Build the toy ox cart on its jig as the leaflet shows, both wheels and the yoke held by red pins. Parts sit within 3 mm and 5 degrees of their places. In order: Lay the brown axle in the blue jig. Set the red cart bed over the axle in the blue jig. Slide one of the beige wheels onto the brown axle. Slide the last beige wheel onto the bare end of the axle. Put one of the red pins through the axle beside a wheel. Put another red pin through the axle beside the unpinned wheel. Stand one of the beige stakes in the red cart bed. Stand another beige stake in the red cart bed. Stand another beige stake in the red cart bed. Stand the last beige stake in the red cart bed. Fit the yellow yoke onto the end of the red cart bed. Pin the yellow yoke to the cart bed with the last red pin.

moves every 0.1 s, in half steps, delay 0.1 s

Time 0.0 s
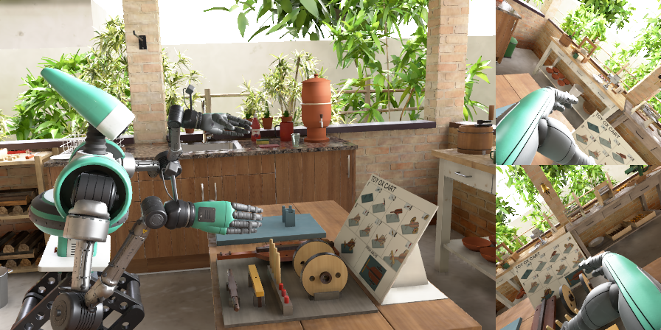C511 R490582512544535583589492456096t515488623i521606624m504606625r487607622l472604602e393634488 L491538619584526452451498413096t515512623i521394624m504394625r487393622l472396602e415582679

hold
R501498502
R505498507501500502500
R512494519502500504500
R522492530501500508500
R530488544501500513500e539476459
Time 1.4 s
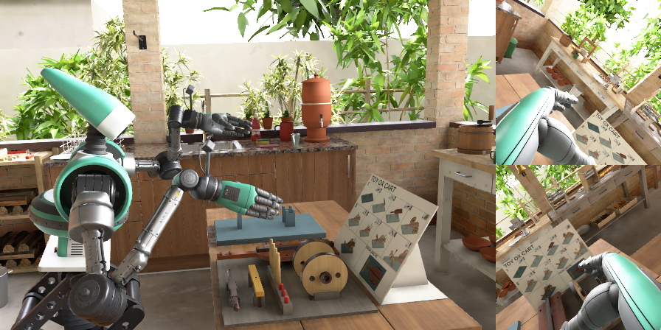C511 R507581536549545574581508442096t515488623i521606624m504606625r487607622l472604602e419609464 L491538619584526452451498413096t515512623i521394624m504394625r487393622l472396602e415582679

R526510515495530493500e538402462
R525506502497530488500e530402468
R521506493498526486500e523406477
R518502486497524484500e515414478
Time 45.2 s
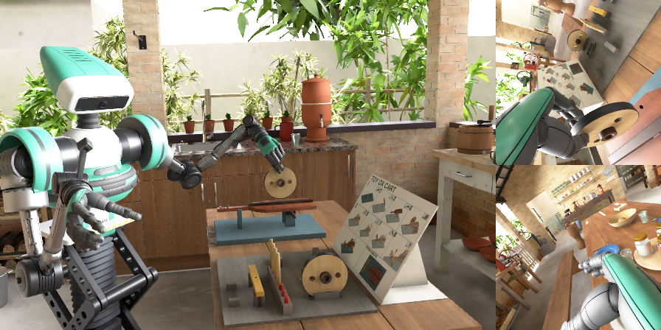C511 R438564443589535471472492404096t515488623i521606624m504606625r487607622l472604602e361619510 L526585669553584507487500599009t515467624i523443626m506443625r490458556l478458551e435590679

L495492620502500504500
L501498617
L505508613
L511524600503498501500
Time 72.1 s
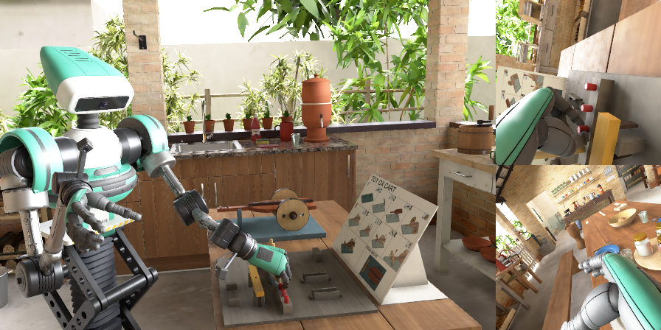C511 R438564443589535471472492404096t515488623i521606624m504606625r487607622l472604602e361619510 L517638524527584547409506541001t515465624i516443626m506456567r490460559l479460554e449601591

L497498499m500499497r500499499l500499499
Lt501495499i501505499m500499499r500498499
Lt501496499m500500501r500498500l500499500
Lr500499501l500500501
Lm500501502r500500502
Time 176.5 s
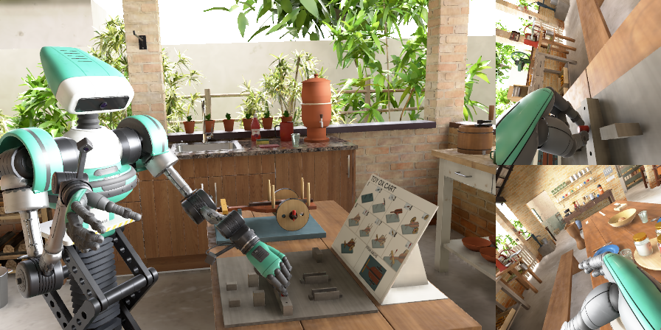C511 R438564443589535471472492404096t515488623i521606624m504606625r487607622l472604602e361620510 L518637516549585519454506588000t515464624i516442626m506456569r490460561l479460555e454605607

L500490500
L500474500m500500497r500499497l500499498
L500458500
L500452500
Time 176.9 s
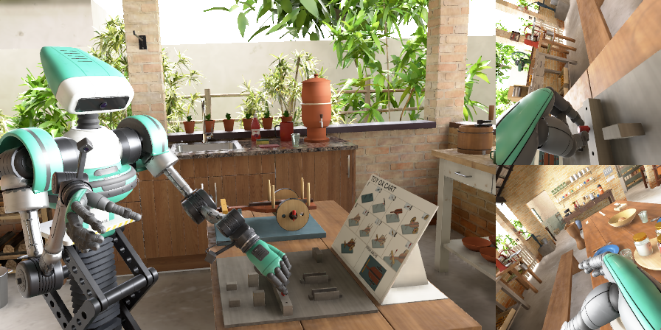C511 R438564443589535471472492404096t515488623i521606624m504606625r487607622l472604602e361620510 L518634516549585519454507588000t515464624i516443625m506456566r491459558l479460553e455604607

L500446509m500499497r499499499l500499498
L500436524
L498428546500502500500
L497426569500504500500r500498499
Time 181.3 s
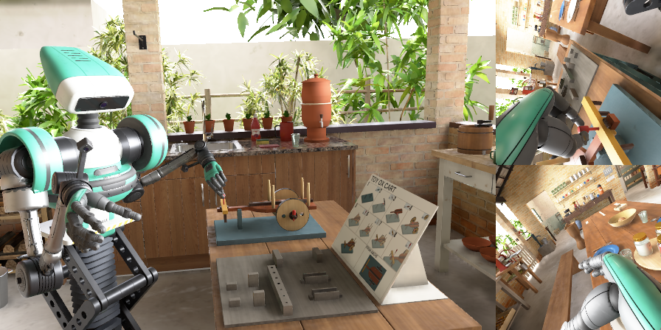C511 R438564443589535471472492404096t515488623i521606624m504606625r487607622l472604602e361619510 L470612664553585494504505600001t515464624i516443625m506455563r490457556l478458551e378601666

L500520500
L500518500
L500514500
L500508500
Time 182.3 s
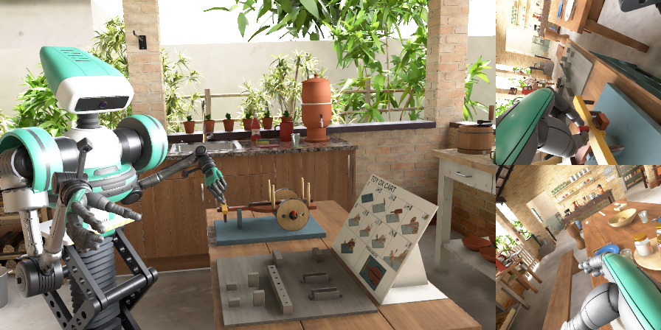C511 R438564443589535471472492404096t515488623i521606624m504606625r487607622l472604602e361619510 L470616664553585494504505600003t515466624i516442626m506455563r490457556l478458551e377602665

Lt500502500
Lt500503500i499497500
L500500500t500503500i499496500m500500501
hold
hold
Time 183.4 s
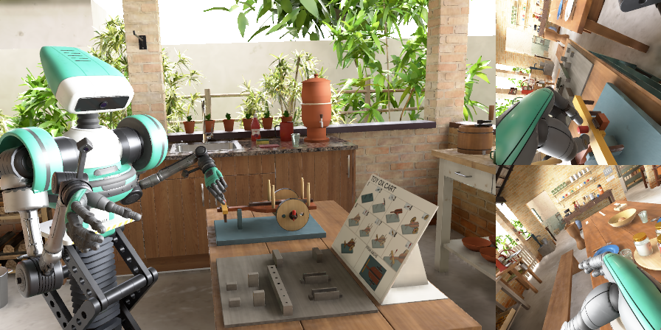C511 R438564443589535471472492404096t515488623i521606624m504606625r487607622l472604602e361619510 L470615664553585494504505600009t515469624i515437626m506455564r490457556l478458551e377602665

L498448486t500511500i500490499m500501506r500501503
L496440471t500516500i500485500m500501504r500502507l501502506
L491432458t500517500i500483500m500503505r500500504l500501503
L487432455m500500505r500500504
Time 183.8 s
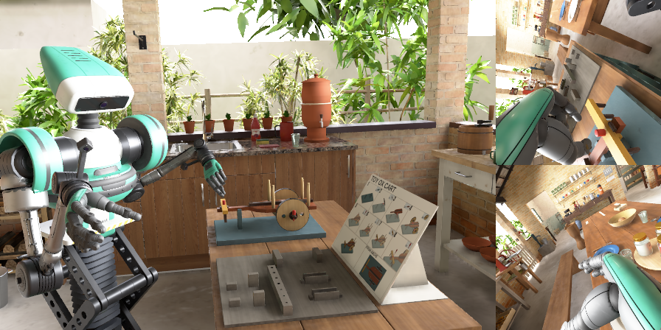C511 R438564443589535471472492404096t515488623i521606624m504606625r487607622l472604602e361619510 L470605660553585494504505600026t515482624i515425625m506456568r490459561l478460555e379600668

L488438462m500500505r500500502l500500502
L490454472500500500500r500500502
L492470482m500500502r500500502
L495486489r500500502l501500502
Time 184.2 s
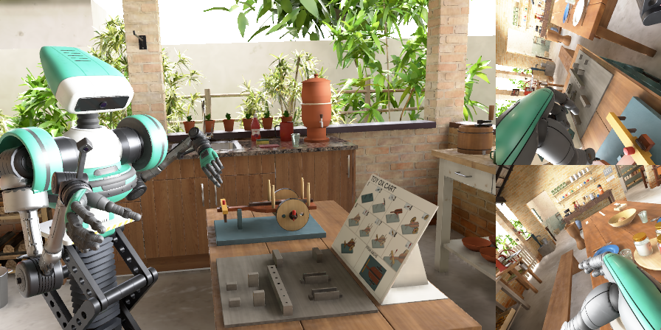C511 R438564443589535471472492404096t515488623i521606624m504606625r487607622l472604602e361619510 L467594653553585494504504600040t515491624i515416625m506456573r490459564l478461558e380599670

L498494496r500501501
Lr500501501
hold
L500500500
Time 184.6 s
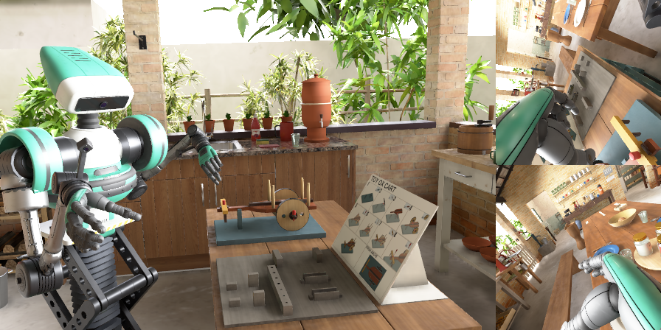C511 R438564443589535471472492404096t515488623i521606624m504606625r487607622l472604602e361619510 L467593652553585494504504600040t515491624i515416625m506457574r490459566l479461559e380599670

hold
hold
hold
hold
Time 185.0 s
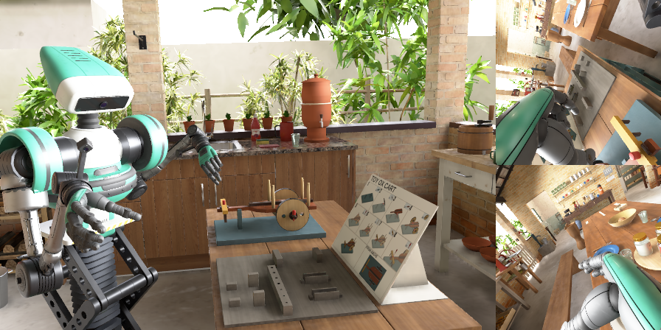C511 R438564443589535471472492404096t515488623i521606624m504606625r487607622l472604602e361619510 L467593652553585494504504600040t515491624i515416625m506457574r490460566l479461559e380599670

hold
hold
hold
hold
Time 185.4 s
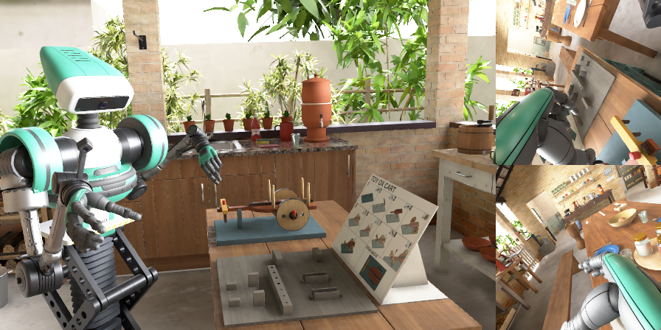C511 R438564443589535471472492404096t515488623i521606624m504606625r487607622l472604602e361619510 L467593652553585494504504600040t515491624i515416625m506457574r490460566l479461559e380599670

done
